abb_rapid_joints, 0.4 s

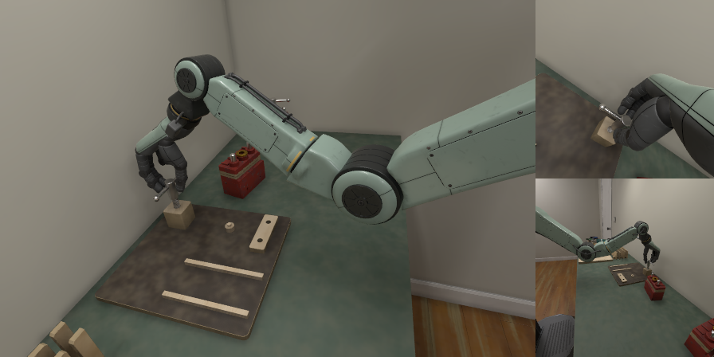R joints 12 46 76 8 -86 -11, 818 -109 945, 0 0 -100, 100 2 0, 29, tips 19 32 148, 31 80 150, 8 80 150, -13 48 80. Torso joints 567. Base. Camera 398 342 1302, 31 -78 -54, -94 -32 -9
MoveAbsJ [12.0,46.1,75.7,7.9,-85.8,-10.9], vmax, fine, tool0;
g_MoveTo 29.2;
Set_thumb [19.4,31.9,148.3];
Set_index [30.7,80.2,149.9];
Set_middle [8.2,80.2,149.8];
Set_ring [-13.3,48.2,80.0];
Set_torso [567.2];
Set_base [0.0,0.0,0.0];

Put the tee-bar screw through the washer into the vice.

MoveAbsJ [11.9,45.7,76.1,7.7,-85.3,-11.0], vmax, fine, tool0;
g_MoveTo 27.6;
Set_thumb [19.4,32.9,148.3];
Set_index [30.7,78.2,149.9];
Set_middle [8.2,78.2,149.8];
Set_ring [-13.3,48.2,80.4];
Set_base [-0.1,0.0,0.0];
